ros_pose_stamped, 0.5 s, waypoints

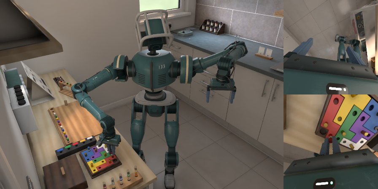R 487 -203 71, 0 0 -100, -18 -98 0, 11. L 345 380 355, 0 0 -100, 0 -100 0, 110. Base. Camera 1408 141 1013, -85 -14 -51, -14 99 -4
right_pose: {position: {x: 0.4865, y: -0.2029, z: 0.0706}, orientation: {x: 0.996, y: -0.089, z: 0.000, w: 0.002}}
right_gripper: {position: 0.0115}
left_pose: {position: {x: 0.3447, y: 0.3803, z: 0.3553}, orientation: {x: 1.000, y: 0.000, z: 0.000, w: 0.000}}
left_gripper: {position: 0.1100}
base: {forward: 0.0000, left: 0.0000, turn_left: 0.000}

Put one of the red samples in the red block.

right_pose: {position: {x: 0.4865, y: -0.2027, z: 0.0594}, orientation: {x: 0.996, y: -0.089, z: 0.000, w: 0.002}}
right_gripper: {position: 0.0079}
